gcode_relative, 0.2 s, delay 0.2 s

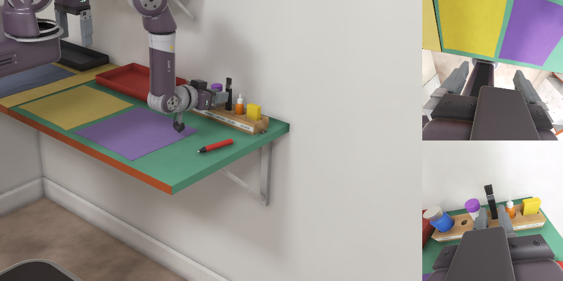R 535 -344 89, 97 -2 -24, -2 -100 0, 25. L 285 -37 253, 0 0 -100, 0 -100 0, 94. Base. Camera -727 -1430 767, 67 59 -44, 66 -75 0

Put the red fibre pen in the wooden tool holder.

T1 G91 G1 X-46.2 Y-21.7 Z-3.7 A1.3 B9.0 C-3.6 S39.7
